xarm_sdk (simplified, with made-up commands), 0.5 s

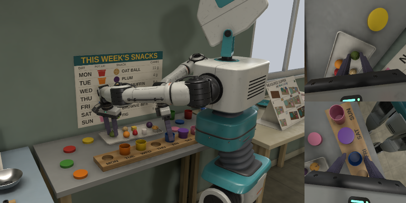R 344 -7 54, -17 -17 -97, -71 71 0, 72. L 626 143 25, 6 -23 -97, 97 26 0, 35. Base. Camera -425 1019 633, 63 -72 -30, -75 -66 2
right.set_servo_cartesian([344.1, -6.6, 54.1, -179.9, -13.7, -135.0])
right.set_gripper_position(477)
left.set_servo_cartesian([625.8, 142.9, 25.1, -179.9, 13.5, 105.1])
left.set_gripper_position(232)
base.move(0.0, 0.0, 0.0)

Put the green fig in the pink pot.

right.set_servo_cartesian([356.3, -23.3, 102.2, -180.1, -11.7, -135.7])
left.set_servo_cartesian([623.1, 140.6, 49.1, -179.8, 13.5, 104.6])
left.set_gripper_position(209)
